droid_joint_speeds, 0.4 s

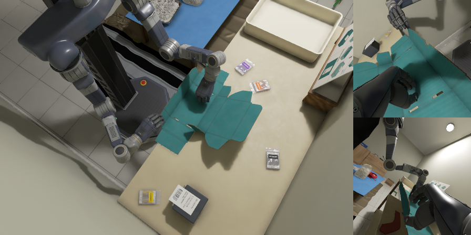R joints 27 17 2 84 82 -114 -82, 408 -169 61, 8 67 -74, 8 73 67, 40, tips 15 20 125, 22 74 125, 4 75 126, -12 75 122, -27 77 109. L joints -4 39 3 72 30 -107 -77, 516 93 19, 0 13 -99, -3 99 13, 14, tips 15 -33 124, 21 -61 125, 4 -62 126, -13 -62 122, -28 -64 110. Torso joints 533. Base. Camera 795 -418 1194, -26 26 -93, 83 56 -7

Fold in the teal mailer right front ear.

[-0.17, -0.04, -0.07, 0.08, 0.00, 0.22, 0.08, 0.59, 0.000, 0.000, 0.000, 0.000, 0.000, 0.000, 0.000, 0.000, 0.000, 0.000, 0.000, 0.000, 0.000, 0.000, 0.000, 0.00, 0.00, 0.00, 0.00, 0.00, 0.00, 0.00, 0.76, 0.000, 0.000, 0.000, 0.000, 0.000, 0.000, 0.000, 0.000, 0.000, 0.000, 0.000, 0.000, 0.000, 0.000, 0.000, 0.000, 0.000, 0.000, 0.000]
